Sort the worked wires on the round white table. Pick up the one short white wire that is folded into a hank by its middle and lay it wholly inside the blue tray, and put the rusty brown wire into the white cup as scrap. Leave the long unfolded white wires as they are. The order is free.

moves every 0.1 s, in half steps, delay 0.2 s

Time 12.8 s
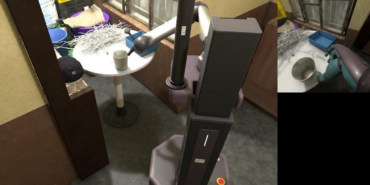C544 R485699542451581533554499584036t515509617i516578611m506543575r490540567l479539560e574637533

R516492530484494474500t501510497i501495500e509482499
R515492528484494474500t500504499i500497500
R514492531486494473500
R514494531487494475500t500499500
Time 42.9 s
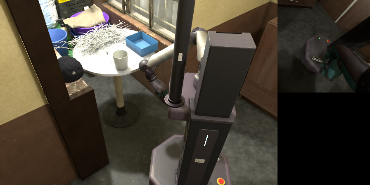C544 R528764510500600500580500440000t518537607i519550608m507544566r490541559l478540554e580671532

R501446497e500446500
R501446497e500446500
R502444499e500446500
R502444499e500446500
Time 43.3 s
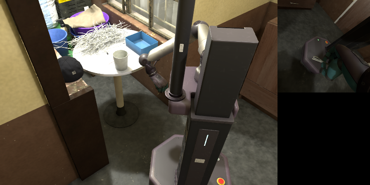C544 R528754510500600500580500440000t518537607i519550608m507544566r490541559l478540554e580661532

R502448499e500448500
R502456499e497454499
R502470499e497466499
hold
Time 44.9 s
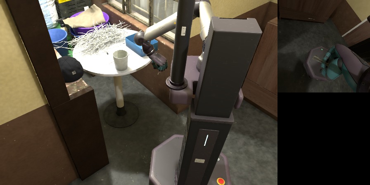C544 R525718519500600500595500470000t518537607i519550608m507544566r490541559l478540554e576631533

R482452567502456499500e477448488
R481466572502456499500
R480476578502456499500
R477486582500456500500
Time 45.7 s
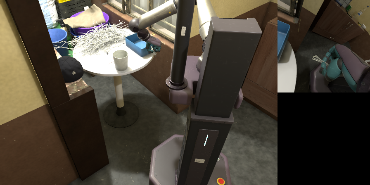C544 R517706546500600499597500525000t518537606i519550608m507544566r490541559l478540554e568613530

R476496587503454501500
R476498587501454502500
R476498587501456502500
R479498588501456502500
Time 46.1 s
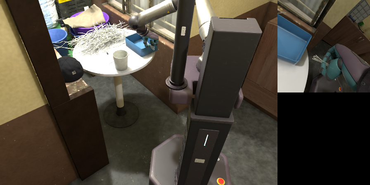C544 R513706562500600500586500551000t518537606i519550608m507544566r490541559l478540554e566613529

R478496586503456501500
R479496588503456501500
R476498587501456502500e501524506
R477500589501456502500
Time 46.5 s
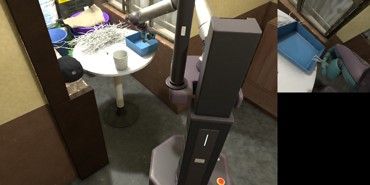C544 R508705578501600499569500572000t518537606i519550608m507544566r490541559l478540554e566614530

R478506586501456502500
R480526582501458502500
R481556572501462502500
R488586549501474502500
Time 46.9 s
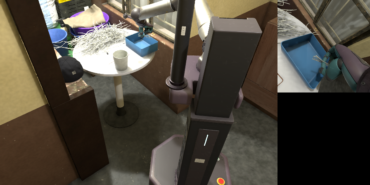C544 R504706595501600499547500588000t518537606i519550608m507544566r490541559l478540554e565618531

R493604523
R499600505
R501586497
R501562497
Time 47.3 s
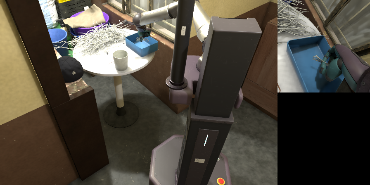C544 R502721603501600499533501594000t518537606i519550608m507544566r490541559l478540554e562629532

R501544497
R502524499
hold
R501500497
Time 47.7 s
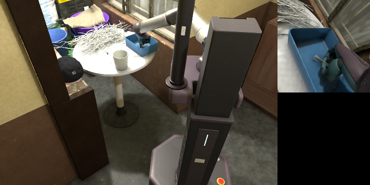C544 R502732603500600499533501594000t518537606i519550608m507544566r490541559l478540554e559637531

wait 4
R502498496
hold
hold
hold
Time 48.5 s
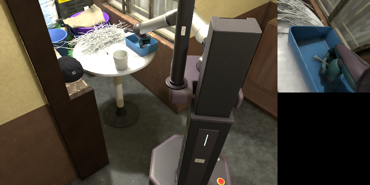C544 R502733603500600500533500594000t518537606i519550608m507544566r490541559l478540554e559638531

hold
Rt500501499i500501499m500500502r500500501l500500501
Rt500494500i499510500m500500505r501498503l500500502
Rt499490501i498516500r501497504l501498503
Rt499490502i498514500m500500502l501498503
Rt500494501m500500502r500500502l501499503
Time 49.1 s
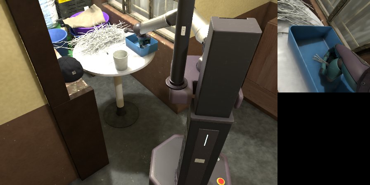C544 R502733603500600500533500594000t518535606i519556608m507544570r490540561l478540555e559638531

Rt500498499m500500503
Rr500501501
Rr500501501l500500501
hold
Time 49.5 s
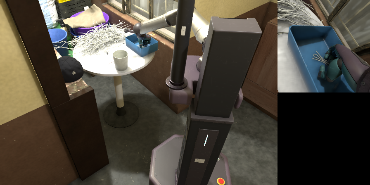C544 R502733603500600500534500594013t517527607i517567608m507544573r491539564l479539558e559638531

Rr499501501
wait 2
R502480499t499496500i499504500
R502460499
R502432499i500503500
R502414496500498500500
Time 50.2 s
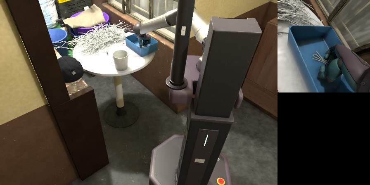C544 R502733603500600499533500594015t517526606i517568608m507544574r490540566l479539559e559638531

R497394495500496500500
R492386491500490500500t500495500i499506500
R479404485500478500500t499492501i499507500e526446496
R468434478501466497500
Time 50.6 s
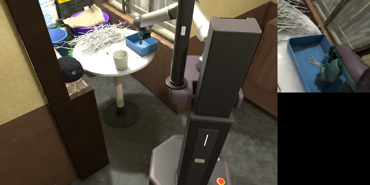C544 R502719603500600500533500595019t516523606i517571608m507544574r490540566l479539559e562628532

R458466474501460497500
R457482472500458500500t500499500
R457494472500456500500
R457496472500456500500
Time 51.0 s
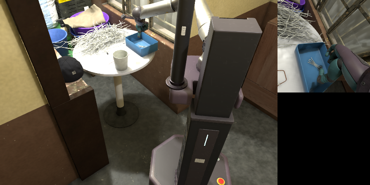C544 R496705600501600501515499599030t516516607i516578608m507544574r490540566l479539559e566620531

R456498470500456500500
R457500472500456500500
R457500472502456499500
R457500472501458497500
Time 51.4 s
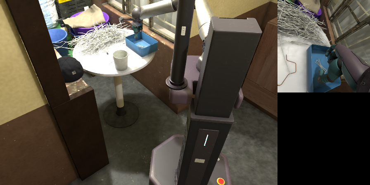C544 R488705595502600501488500599030t516515607i516578608m507544574r490540566l479539559e567619531

R456500470499458498500
R456506470500456500500
R457522472500456500500
R460542473500460500500
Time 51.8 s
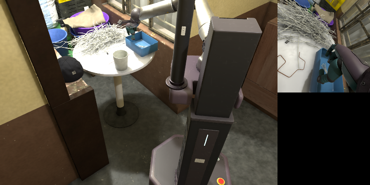C544 R480705590503600501462500592030t516515607i516578608m507544574r490540566l479539559e567619531

R471568480500472500500
R486588488500484500500e486566504
R497586495
R501570497
